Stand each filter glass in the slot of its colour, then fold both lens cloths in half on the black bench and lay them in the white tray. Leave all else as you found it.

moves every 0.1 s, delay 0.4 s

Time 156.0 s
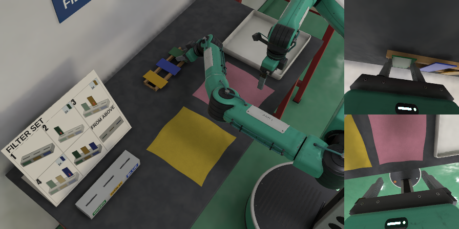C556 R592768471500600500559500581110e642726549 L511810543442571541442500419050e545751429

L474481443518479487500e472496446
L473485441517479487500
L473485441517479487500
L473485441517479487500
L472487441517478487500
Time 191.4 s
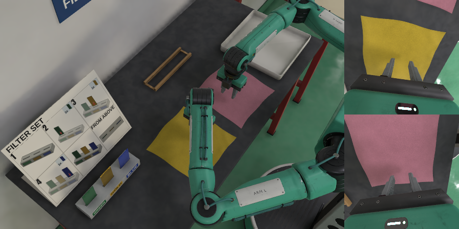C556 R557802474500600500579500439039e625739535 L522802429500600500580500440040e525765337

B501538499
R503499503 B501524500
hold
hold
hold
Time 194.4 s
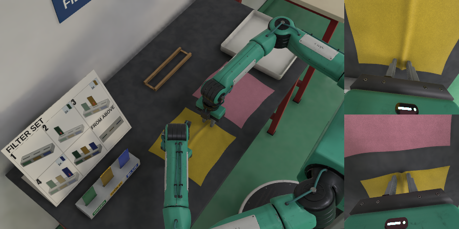C556 R538816450500600500579500439021e607747512 L504816405500600500580500439021e509771313

R503502500500500500495 L503502499500500500495
hold
hold
R502494500 L502494499
R502484500 L503484499
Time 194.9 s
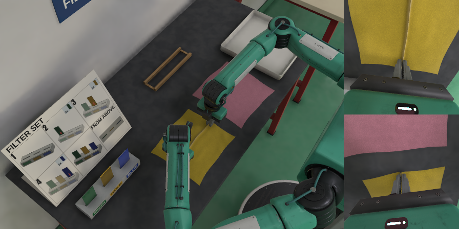C556 R539816450500600500579500439002e607747512 L505816405499600501580501439003e509771312

R503468499 L503468499
R506455497 L505455497
R509449494 L509449494
R512450492 L512450492e496472499
R518454487 L518454487e498466494
R522463484 L522463484e501468489
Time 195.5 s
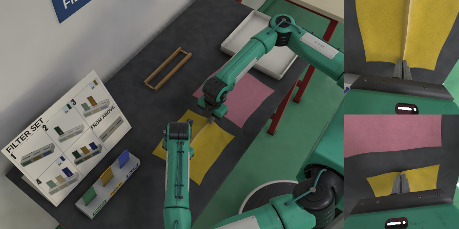C556 R540807449500600500579500439002e608741513 L506807404500600501580501439003e508766312

R514490490e501492499 L515490490e503483491
R502517500 L502517499
R489529510 L488529510
R480530517 L479529517
R477530519 L477529519
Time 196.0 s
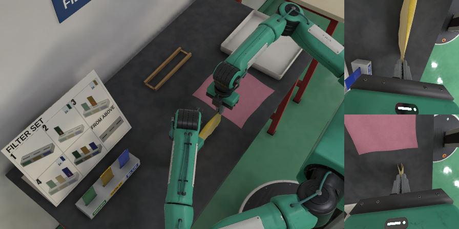C556 R548784443500600500579500439002e610730512 L514784398499600501579501439003e508752308

R478531519 L478531518500500500500
R478532518 L478531518
R478531518 L478531518
R480526517 L479525517
R483518515 L482518515
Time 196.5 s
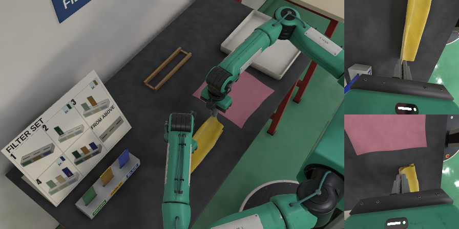C556 R539800450501600500579499439002e608739512 L505800405500600500579500439003e507759314

R488510511 L487510511e498502512
R494505506 L493504506
R498501503 L497500503
hold
R501499501
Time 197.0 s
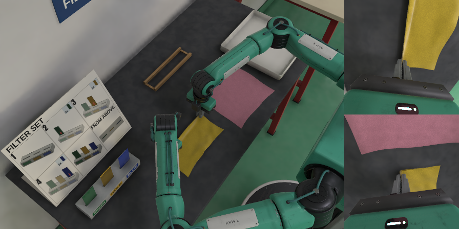C556 R527814459501600500579499439002e605747510 L493814414501600500579499439003e505764322

hold
R501499501500500500515 L501499500500500500515
R501498501 L501498500
R501496500 L501496500
R500492500 L501492501
R501488500 L501488501
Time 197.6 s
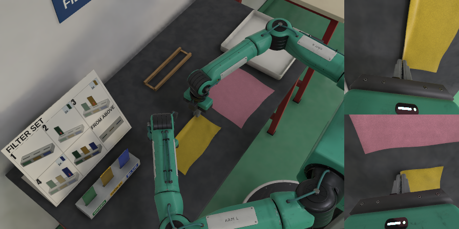C556 R526815460500600500579500439007e604747510 L492815415500600500579500439010e505764323

R502481502 L501480502
R505474505500500500522 L504473504500500501522
R517475514 L516475515
R530481524500501500500 L529481526500501500500
R539490532500502500500 L537489534e496497534
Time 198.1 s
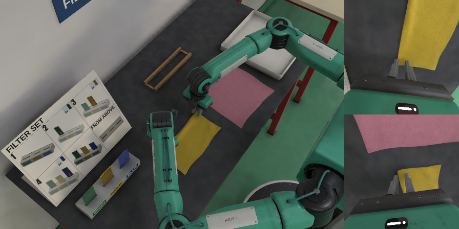C556 R526809460500600500579500439017e605745510 L491809415500600500579500439018e505762323

R542496534500502500500e540495530 L539496536500502500500
R542499534500502500500 L539499536500502500500
R543499534 L540499536500502500500
R543500534500501500500 L540499536
R543499534500502500500 L540499537500502500500
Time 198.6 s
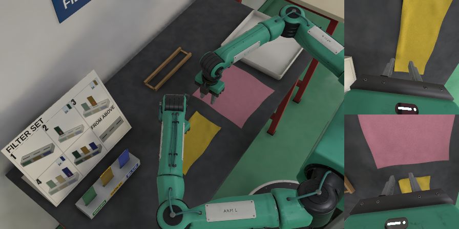C556 R544801476500600500578500437039e621739523 L508801431500600501578500437040e503759337

R542499534500502499500 L540500536
R543499534500502499500 L540500536500502500500e510499546
R542499533 L538499536
R542499532500501499500e549499509 L538498535501502500500
R538499529500502499500 L535499532
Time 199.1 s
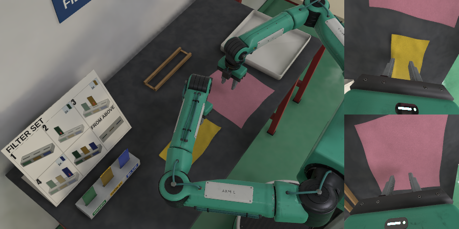C556 R565801493500600500576501435039e648740536 L528801450500600500576500435040e506761361

R532499524 L530499526
R522499517 L521499517500501500500
R513499510 L512499510
R505499503 L505499504
hold
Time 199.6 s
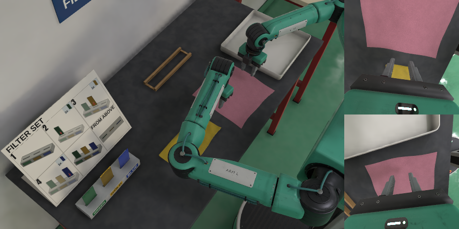C556 R586801510500600500574500433039e674741540 L548801469500600500575500434040e513760383

hold
hold
hold
hold
L500500498
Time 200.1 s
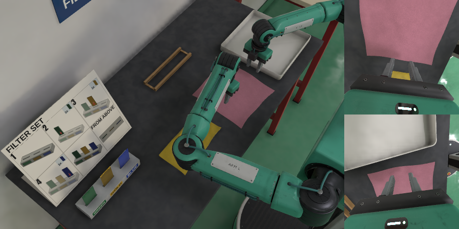C556 R589801513500600500574500433039e678741540 L551801472500600500574500433040e515760387

R499498498 L499500497
L499499497
R500499498
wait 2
R499505498 L500506498
R498513498 L500514497
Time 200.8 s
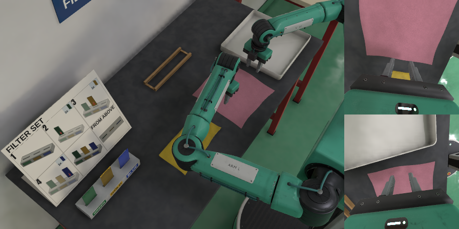C556 R589801513500600500574500433039e678741540 L551801471500600500574500433040e515760387

R496524498 L499524496500499500500
R495530498500499500500 L499530496501498500500
R497527498 L499526497
R500518498 L500518498
R501510498 L501510498
R501505499 L501505498e500500500
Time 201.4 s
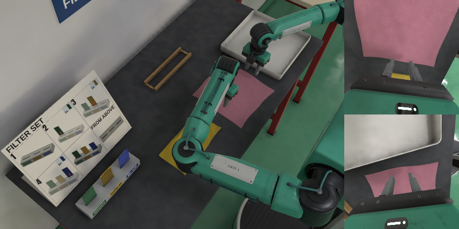C556 R588809512501600500574499433039e676745541 L550809470500600500575500434040e515766385

L500503499
R500503499500500500490 L500503499500500500490
R499503500 L499503500
R498503501500500500490 L497503501500500500490
R497503502500500500490 L496503502500500500490
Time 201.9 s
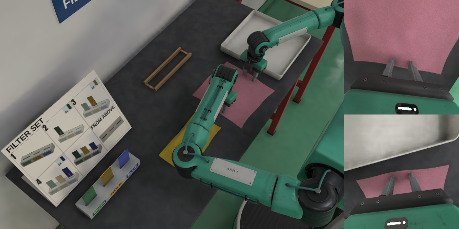C556 R587816512500600500574500433039e675747541 L550816470500600501575501434039e515768384

R497503502500500500490 L496503502500500500490
R496503503500500500490 L496503502500500500490
R497503503500500500493 L496503502500500501491
R497502502500500500494 L497503502500500501494
R498502501 L497503501
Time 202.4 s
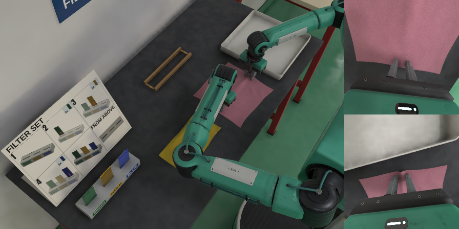C556 R587816513500600500575500433014e674748541 L550816471500600500575500434018e515768385

hold
hold
R498494501e500495500 L497494500
R498484501e500491500 L497484501
R498468500e501487500 L498468501501500500495
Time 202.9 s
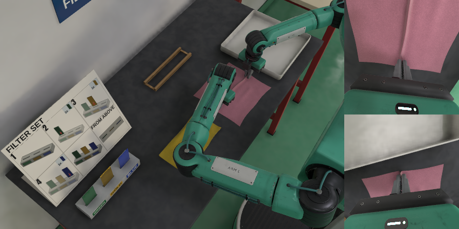C556 R586816514501600500575499433002e673748541 L549816471500600500575500434003e515768385

R498454501e499482499 L499455501
R495449503 L495450503
R494460504 L494461504
R497483502 L496482502
R499497500
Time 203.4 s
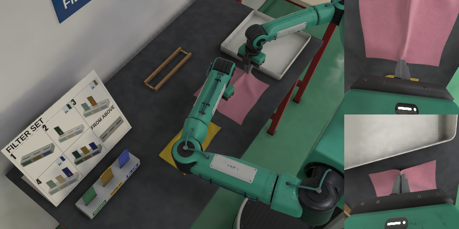C556 R584804515500600500575500433002e674742541 L547804473500600501575501434000e515761386

hold
hold
L500499498
hold
L500499499500500500540
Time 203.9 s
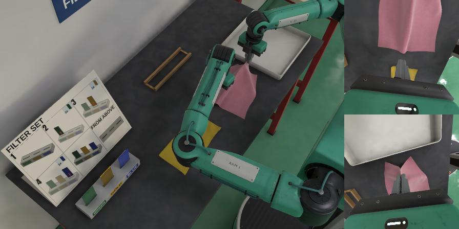C556 R583794516500600500575499433002e673738540 L545794474500600500575500434000e515756388

L503503499500500500540
L506509500500499500540
L510520501500498500520
L514531502500498500500
L513534502500498500500
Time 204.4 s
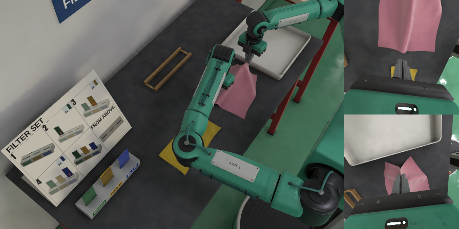C556 R583794516500600500575500433002e673738540 L546794474500600500575500434025e515756388

L510533501500498500500
L506527500
L502520499
L500512499
L500507499
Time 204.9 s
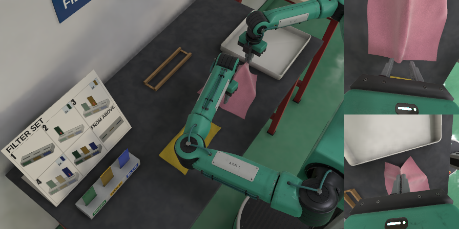C556 R583794516500600500575500433002e673738540 L552810476500600500578500437045e517765390

hold
R500499499 L500503499500500500490
L500503499500500500490
L499503499500500500490
L499503500500500500490
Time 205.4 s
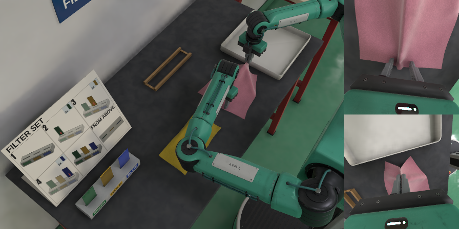C556 R583794516500600500575500433002e673738540 L552816476500600500578500437045e518769390

L498503500500500500490
L498503500501500500490
L499503499501500500490
L499502499500500500491
L499502499500500500495
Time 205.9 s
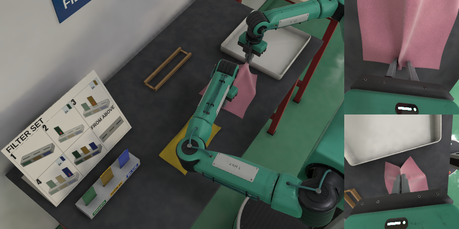C556 R583794516500600500575500433002e673738540 L552816476500600500578500437019e518768390

L499502499500500500495
L499502499
hold
hold
L498497499
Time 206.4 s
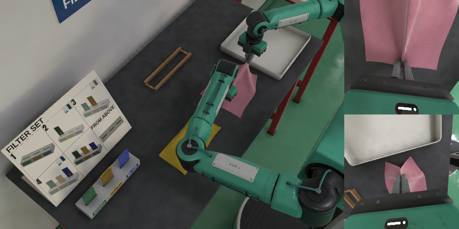C556 R583794516500600500575500433002e673738540 L552816476500600500578500437008e518769390

R500498499 L496489498
R499496499 L494477497500501500500e496486498
R499495499 L492467496500502500500e496480500
R499494499 L492462496500502500500e496479499
R499493500 L491460496500502500500
R498490501 L490459498500502500500
R495485503500499501500 L489460501e499471502
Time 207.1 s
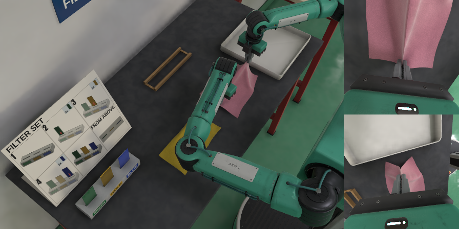C556 R582793517501600500575499433002e672738540 L549810476500600500577500436004e517763389

R487479510e496497500 L484465509e502465505
R483479515e484492498 L481474514e506474508
R491499507 L491498506
R504520495 L504521495
R516530485 L515530485
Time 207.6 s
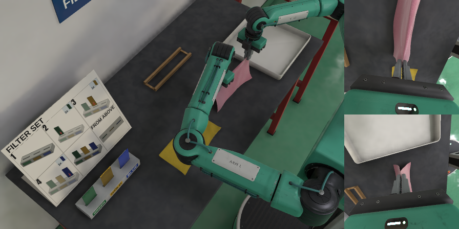C556 R580788518499600500575500434002e671736540 L543788476500600500575500434004e516748390

R522528481 L521528480
R524529479 L523530478
R524532479 L523532478
R523533479 L523533478
R522531479 L522531479e498516492
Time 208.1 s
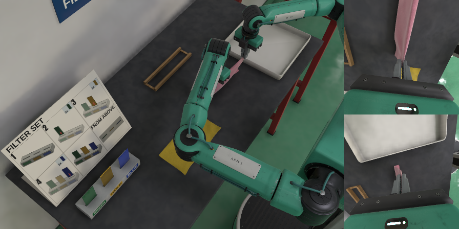C556 R581794518500600500575500434002e673739540 L544793476500600500575500434004e515752388

R520523481 L519524481
R517515485e505503499 L516515483
R512508489 L511508488
R507504493 L507505493
L504501496
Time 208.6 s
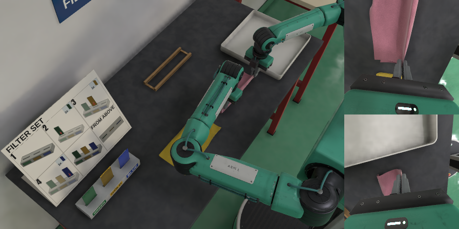C556 R593811507499600500575500434002e680746541 L556811465500600500575500434004e513762382

R501500499
hold
hold
R501498498501500500515 L500498498500500500514
R501496498 L500496498
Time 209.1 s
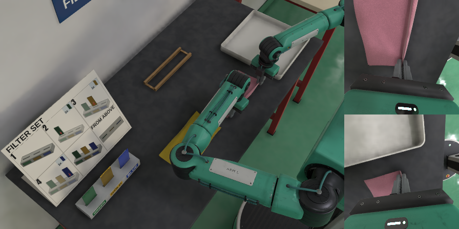C556 R598815503499600500575500434002e682746541 L561815461500600500575500434004e513764381

R501492498 L501493498
R501487498 L501488498
R499479497 L500479498
R495473495500500500518 L496473495500500500518
R481476487 L482476486
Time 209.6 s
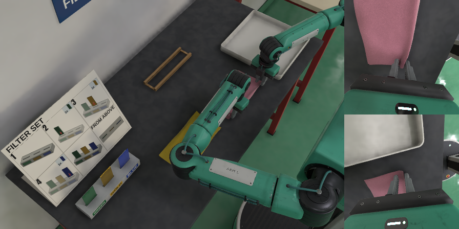C556 R598813503499600500575501434017e682746541 L561813460500600500575500434018e513764381

R466483478500499499500 L467483476500499500500
R456491473 L457492471e486494460
R454496472500499500500 L455497471500499500500e487495457
R454499472500499501500 L456499471500499500500
R455500472500498501500 L457499470500498500500
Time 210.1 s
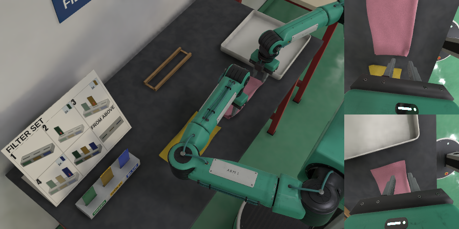C556 R590802498500600500576500435035e672741540 L553802455500600500576500434036e509758374

R454499472 L457498470
R454499472500499501500e448497479 L456499470500499500500
R454499472500499501500 L456500471500499500500
R454499473500499501500 L456500471
R454499473500498500500 L456499471500498501500e501497469
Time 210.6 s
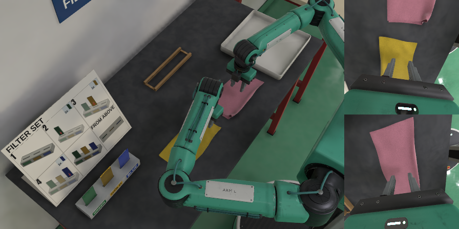C556 R564801483500600500577500436035e641740534 L528801439500600500577500436036e503757350

R455499474 L457499471e502496470
R459499476500499501500 L460499473e502495477
R465500479 L466499477500499500500
R475499486500499501500 L476498485
R485498492 L486498491
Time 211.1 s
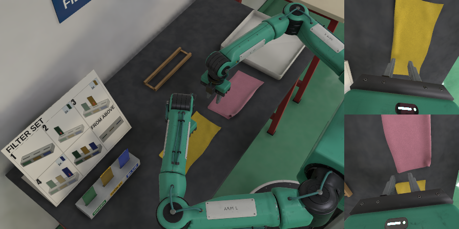C556 R538801467501600500579499438035e615739519 L503801423500600501579500438036e503756330

R495499497 L495498497
hold
hold
R501499501
hold
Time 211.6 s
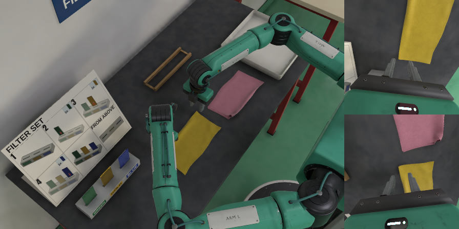C556 R525801460501600500579499439035e604740509 L491802415500600501579500439036e504755323

hold
R502499501 L502499501
R503499502 L503499502
hold
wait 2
R501505500 L501505500499500500500
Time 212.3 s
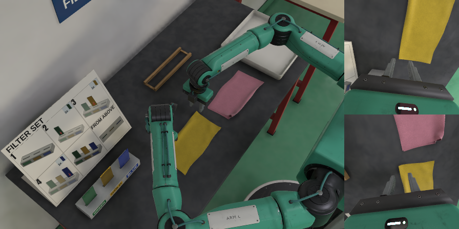C556 R525801460500600500579500439035e605740510 L491801415500600501579500439036e504755323

R500513500499500499500 L501512501498500499500
R499523500498501497500 L500522503498500497500
R499530500498501497500 L500529504498501497500
R500526500498500498500 L500525502
R501517500 L501517500
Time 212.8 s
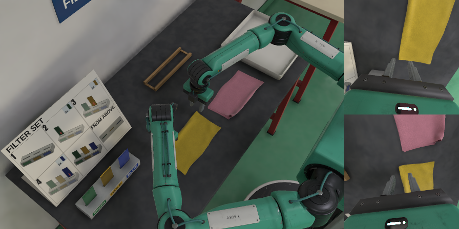C556 R525803460500600500579500439035e604742509 L491803415501600500579499439036e504756324

R502509500 L502509500500500500500
R503505499 L503505500
R504502498 L504501499
R505501497501500501489 L505500497501500501488
R505500497505500506500 L505500496505500506500
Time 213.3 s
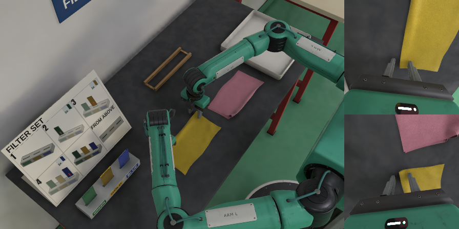C556 R524816460504600497579494439035e603749508 L491816417504600497578495438036e504761326

R505499497509500512485 L504499497509500512495
R503498499511501514500 L504499498511500514500
R503498499511500514497 L503499498511500514496e505498477
R504499498511500514500 L504500498510500513500
R504500498509500513495 L504500498509500512495
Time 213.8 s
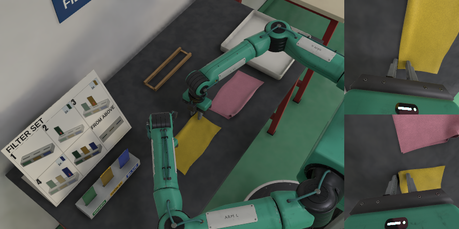C556 R526816459498600502579503439019e605747510 L492816416498600502578503438020e505762321

R504501498505500508500 L505501497506500507500
R504502498502500502495 L504502497502500502495
R504503498498500497495 L504503498498500497495
R504503499495500494500 L503502499495500494500
R504503500494500492500 L503503499494500493500
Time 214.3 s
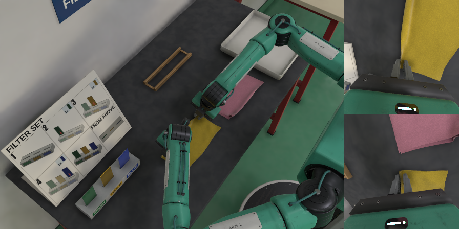C556 R527815458474594520574533442009e606742511 L493815414474594520574533442009e508761310

R503503499494500492500 L503503499494500493500
L503502499496500495500
hold
hold
R504496499499500499500 L503497498499500498500
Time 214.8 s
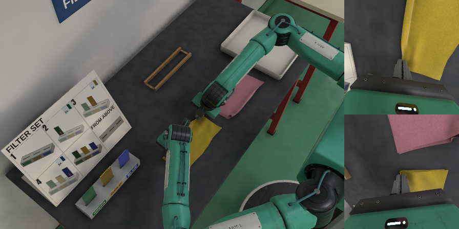C556 R528815458481597515577525441002e606744511 L494815414480597515576525440003e507761313

R505489498498500498500 L505490497498500498500
R506477497497500497500e501488500 L506477496497500497500
R508466496497500496500 L507465496497500496500
R509457495496500495500 L508457495496500496500
R509453494496500494500 L509453494495500495500
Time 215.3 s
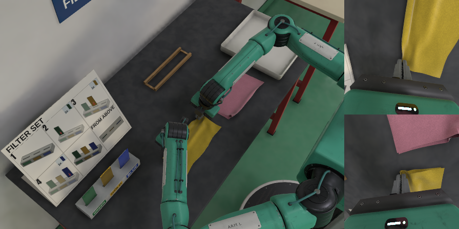C556 R528814457484598513577521440002e606743511 L494815414484598513577520440002e507760314

R510450495496500494500 L510450495495500494500
R512452497495501494500 L512451497496500494500e496479511
R519456506495500495500e503491501 L518456506496500495500e495479520
R526464517497500496500e520486514 L526463517496500496500e494476528
R533478530498500497500 L532477529497499497500e495477535
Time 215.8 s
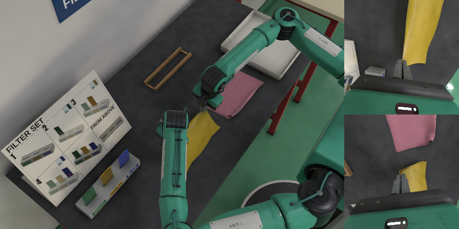C556 R532793454492600506579510439002e608732511 L498794411492600506578510438002e506752316

R536490537 L536490536e496485540
R537498540 L537498539e497494543
R536499541 L537499540e499496545
R536499541 L537499540
R537499540500499500500 L536499539
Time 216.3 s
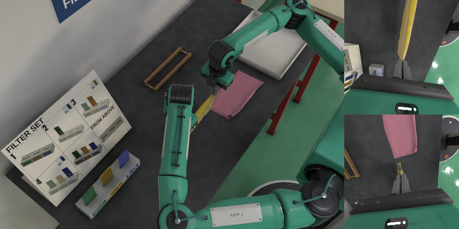C556 R545775463500600500579500439002e622726521 L511775420500600500579500439002e503740332

R537499540 L536499540
R536500540 L536499540
R535499540e545505512 L536499539500499501500e512494548
R535499539 L536499538e515493547
R533499536 L533499535e516496543
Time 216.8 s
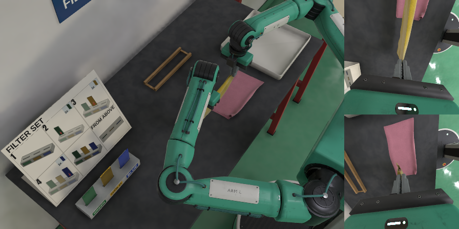C556 R564775486499600500580501439002e648729534 L531775442500600500579500439002e505738358

R528499530 L527500530e515497535
R519499520 L518500520
R511499511 L511499511
R504499504 L504499503
hold
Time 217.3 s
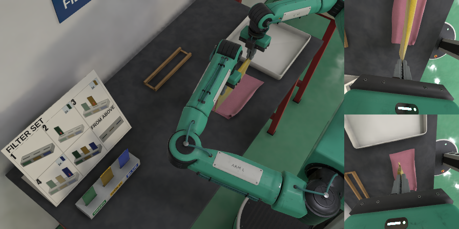C556 R583775508499600500580501439002e672732539 L550775463500600499580500440002e513735382

hold
hold
R501499499
hold
R500499498
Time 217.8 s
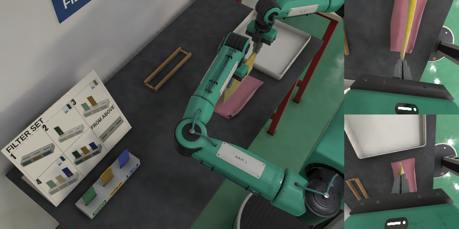C556 R587775513500600500580500439002e676733540 L554775468500600500580500440002e515734386

L499499497
R500499497
hold
L500499498
hold
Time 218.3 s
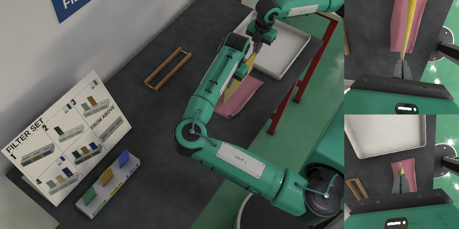C556 R587775513500600500579500439002e676733540 L554775468500600500580500440002e515734385

hold
hold
B500494500
B500484500
L502500500500500500500 B500474500
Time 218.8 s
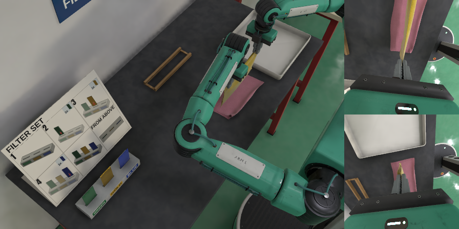C556 R587775512500600500580500439002e676733540 L554775468500600500580500440002e514734385

R503500503 L503500502 B499464500
B499455500
B499447500
B499441500
B499437500
